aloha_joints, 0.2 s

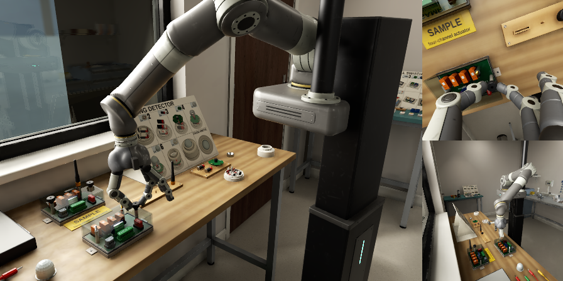R joints -101 71 -51 98 52 62 101, 297 484 83, -4 -5 -100, -17 -98 5, 17, tips 0 -22 175, 30 100 175, 0 18 178, -30 94 176. Torso joints 963. Base. Camera -462 858 550, 71 -62 -32, -66 -75 1
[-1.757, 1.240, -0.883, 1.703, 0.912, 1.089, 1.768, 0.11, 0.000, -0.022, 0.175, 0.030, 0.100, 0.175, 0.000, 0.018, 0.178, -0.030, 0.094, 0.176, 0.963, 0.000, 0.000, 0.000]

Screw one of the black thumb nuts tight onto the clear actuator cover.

[-1.768, 1.266, -0.915, 1.704, 0.950, 1.131, 1.949, 0.13, 0.000, -0.024, 0.175, 0.030, 0.100, 0.175, 0.000, 0.020, 0.178, -0.030, 0.094, 0.176, 0.963, 0.000, 0.000, 0.000]
